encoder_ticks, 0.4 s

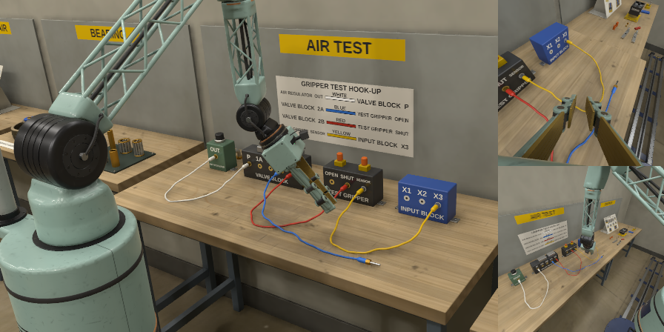R joints 1 53 124 67 -33 -3, 729 -179 120, 25 -51 -82, -91 -42 -1, 25. Torso joints 321. Base. Camera -595 -1039 909, 70 60 -38, 62 -78 -10
2055,2650,3460,2816,1668,2010,25,321,0,0,2048

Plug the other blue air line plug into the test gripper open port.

2124,2666,3440,2943,1655,1988,25,321,0,0,2048
